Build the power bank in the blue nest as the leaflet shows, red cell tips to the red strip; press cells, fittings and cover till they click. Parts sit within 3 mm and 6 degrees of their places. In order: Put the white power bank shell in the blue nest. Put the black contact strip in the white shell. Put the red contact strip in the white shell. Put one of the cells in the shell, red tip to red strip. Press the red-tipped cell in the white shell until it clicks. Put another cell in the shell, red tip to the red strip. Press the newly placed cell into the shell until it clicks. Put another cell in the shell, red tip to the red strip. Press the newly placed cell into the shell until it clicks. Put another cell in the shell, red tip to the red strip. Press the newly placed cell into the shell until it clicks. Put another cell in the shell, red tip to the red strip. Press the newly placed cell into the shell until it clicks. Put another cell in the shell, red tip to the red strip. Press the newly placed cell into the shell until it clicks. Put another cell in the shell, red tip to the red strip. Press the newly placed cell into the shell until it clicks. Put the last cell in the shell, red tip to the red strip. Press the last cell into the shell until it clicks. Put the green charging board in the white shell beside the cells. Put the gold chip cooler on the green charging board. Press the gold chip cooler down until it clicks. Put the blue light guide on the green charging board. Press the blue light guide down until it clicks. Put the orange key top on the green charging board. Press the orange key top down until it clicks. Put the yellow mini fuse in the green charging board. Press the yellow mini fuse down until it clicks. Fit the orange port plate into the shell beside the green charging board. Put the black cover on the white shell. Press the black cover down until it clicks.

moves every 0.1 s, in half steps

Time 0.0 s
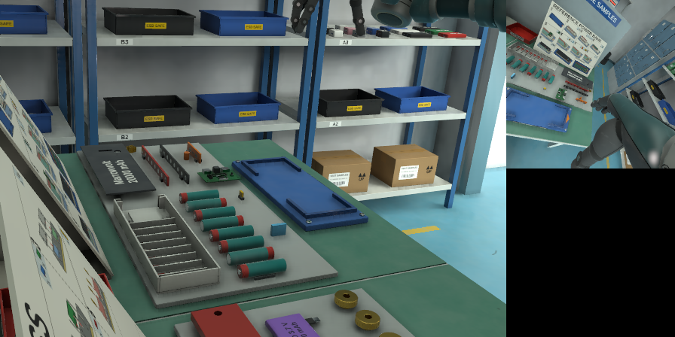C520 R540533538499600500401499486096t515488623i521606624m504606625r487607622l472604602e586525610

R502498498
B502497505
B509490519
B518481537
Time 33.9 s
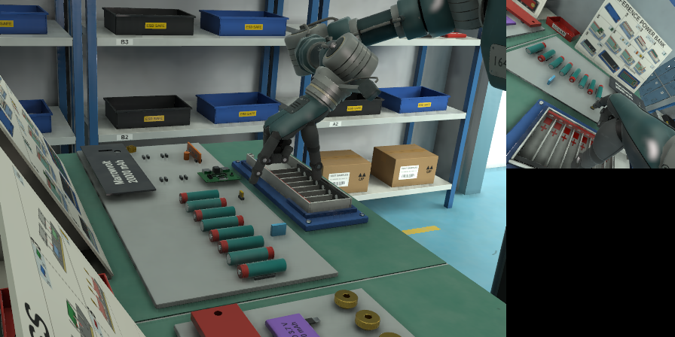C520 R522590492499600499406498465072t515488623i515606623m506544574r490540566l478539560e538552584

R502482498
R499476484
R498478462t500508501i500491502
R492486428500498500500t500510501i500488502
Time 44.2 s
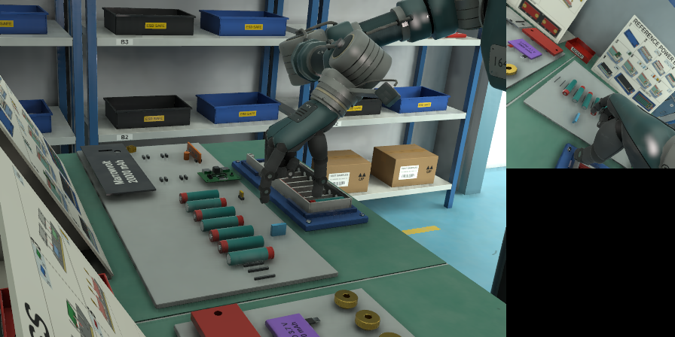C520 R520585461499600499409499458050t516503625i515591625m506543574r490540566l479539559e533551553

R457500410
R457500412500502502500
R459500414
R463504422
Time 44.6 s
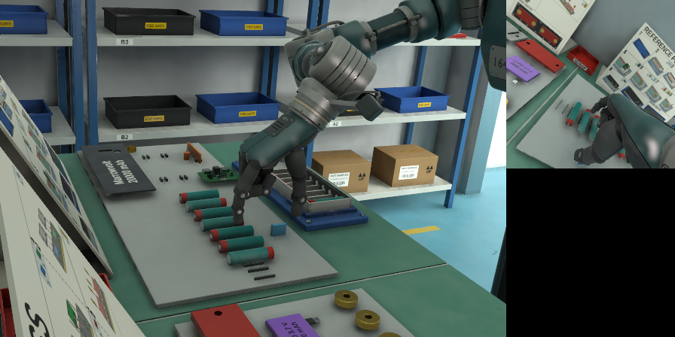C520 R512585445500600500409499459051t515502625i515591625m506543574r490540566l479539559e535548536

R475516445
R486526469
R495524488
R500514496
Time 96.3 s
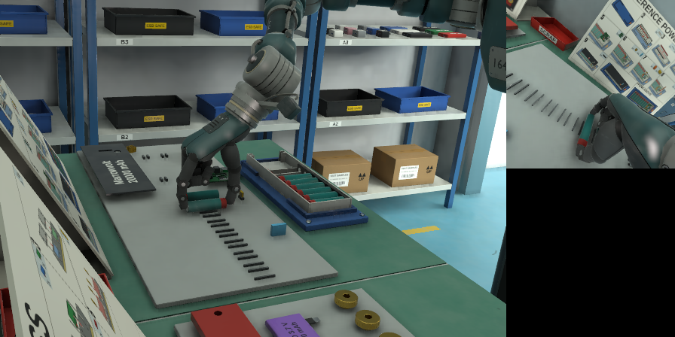C520 R490595474500600498409499459041t515508624i515585625m506543573r490540565l479539559e526517561

Rt501517499i502483499m500500497l501500497
R502498500t501519498i502482498m500500497r500500497
R504490500i501482498m500500497r500500497l501501497e500492498
R504478500500498500500m500500497e500486502
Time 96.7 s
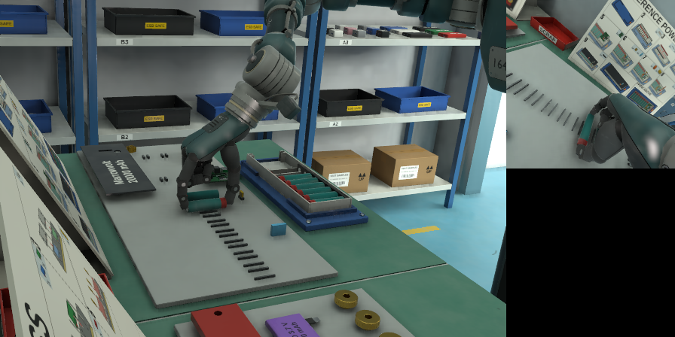C520 R490594474500600499409499459039t515509624i515584625m506544569r491540561l479539556e526516561

R504460500500496500500m500500497r499500497l500500498e500478506
R506450504500488500500m500500497l500500498e501474516
R517458515500460502500m500500497r500501497l500500498e505472544
R530476526500430502500
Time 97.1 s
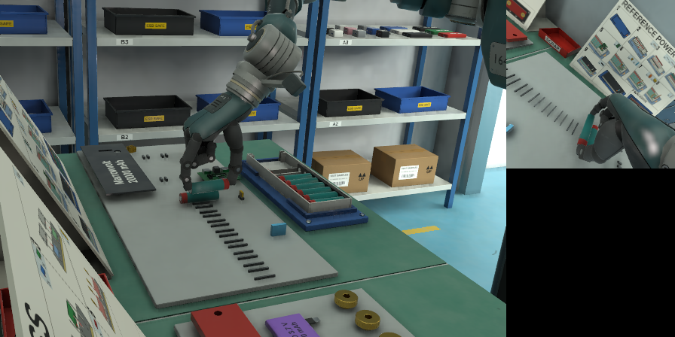C520 R491586475499600499415499448039t515509624i515584625m506544565r490540558l479540553e527510566

R532490532500422500500m500501498l500501499
R530492528500426500500e511478549
R528498524502432500500m500501498r499501499l500501499
R527498522500434500500
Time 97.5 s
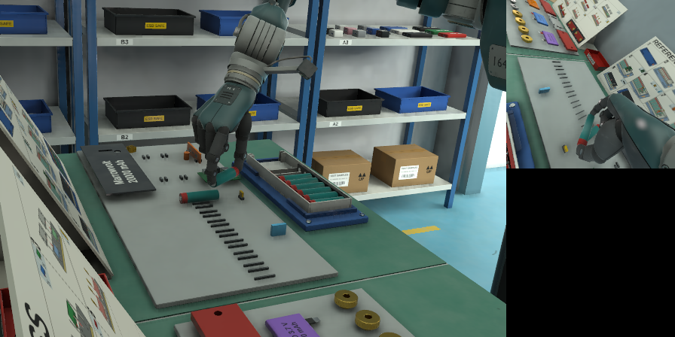C520 R497585481499600499453499412040t515509624i515584625m506545563r490541557l479541552e529507577

R527500522500436500500e506522534
R528500526500434500500r500502499l500501499e504540528
R530500526500428500500e503552524
R532500530500422500500e503550514
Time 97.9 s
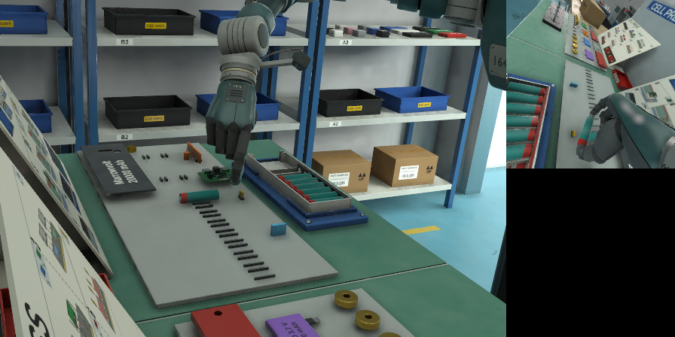C520 R502585487499600499499499400040t515509624i515584625m506545562r490543556l478542551e530514583

R536500532502414500500e500540500
R540498532502410500500e495536482
R540500532502408498500e492528470
R538500534502408498500e492514466
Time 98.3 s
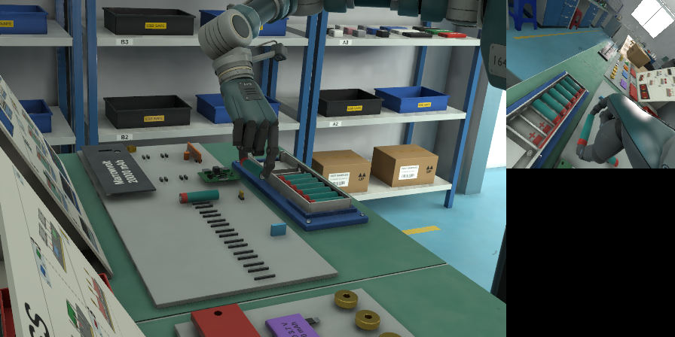C520 R509585494499600499558500418040t515509624i515584625m506545562r490543556l478542551e529520582

R538500534502406500500e490508459
R538498534502406500500e492504460
R538498534502408500500e492500458
R538500536504408500500e494498462
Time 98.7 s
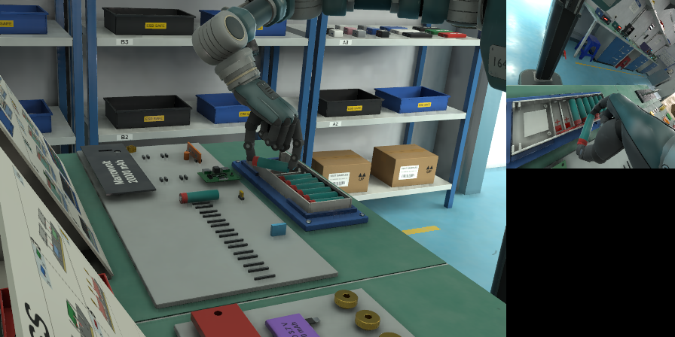C520 R517585501500600499596500471040t515509624i515584625m506545562r490543556l478542551e528521575

R538500536504408500500e494496464
R536502534504414500500e494496468
R528504526504428500500e496496474
R521506519504448502500
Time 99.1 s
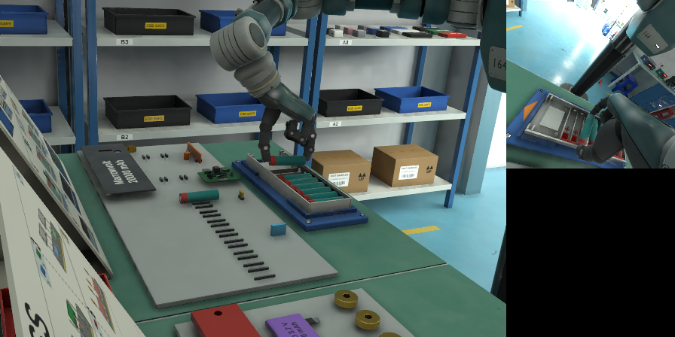C520 R523585508500600499595500530040t515509624i515584625m506545562r490543556l478542551e527520570

R513510509502470502500
R506512506
R502508502502498500500
hold
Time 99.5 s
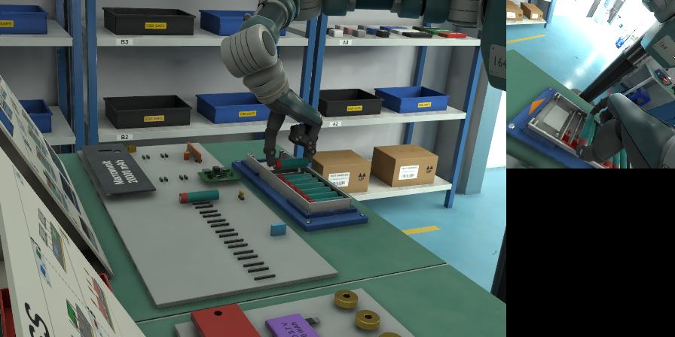C520 R525588509500600500591500542040t515509624i515584625m506545562r490543556l478542551e527521568

hold
R502498498
R500500498503498490500
R496502500509498481500
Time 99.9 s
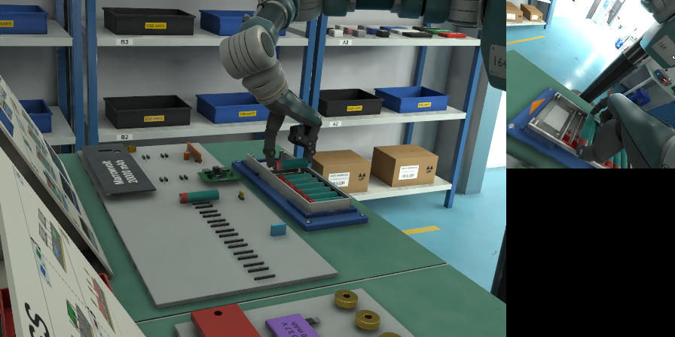C520 R525588509503600502590497543040t515509624i515584625m506545562r490543556l478542551e527522567

R498506500507498486500
R500506500
R502504500498500504500
R502502500496500508500t500518498i502482498
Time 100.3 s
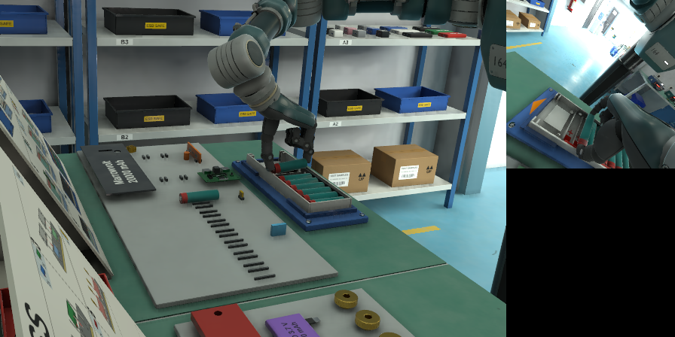C520 R524589509508600504590491543040t515509624i515584625m506545562r490543556l478542551e527523565

R504504500497500510500
R506504500496500508500t500514499i501486499
R506500500498500506500t500505500i500495500
Rt501500500i499501500
